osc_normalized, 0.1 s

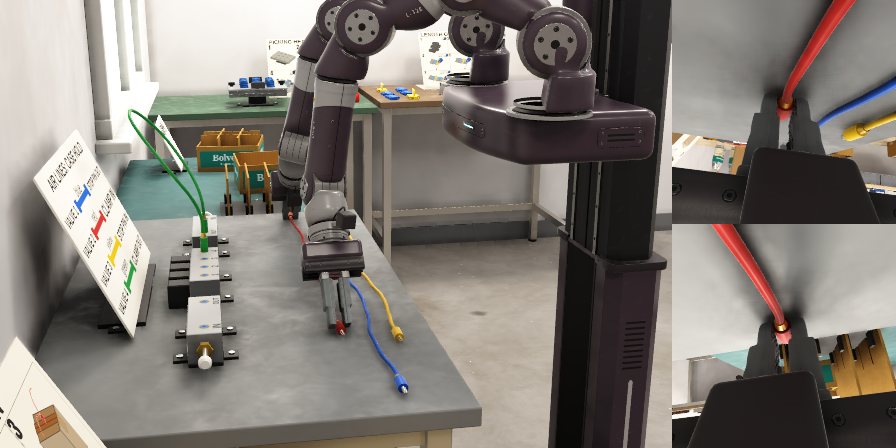R 409 -432 19, 2 -61 -79, 100 2 1, 13. L 397 212 19, -1 61 -79, -100 -2 0, 12. Base. Camera 581 1440 532, -14 -95 -28, -99 15 -1

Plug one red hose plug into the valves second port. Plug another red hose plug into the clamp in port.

[0.002, 0.001, 0.034, 0.015, -0.016, -0.007, 1.00, 0.002, -0.005, 0.034, -0.022, -0.010, 0.014, 1.00, 0.000, 0.000, 0.000]
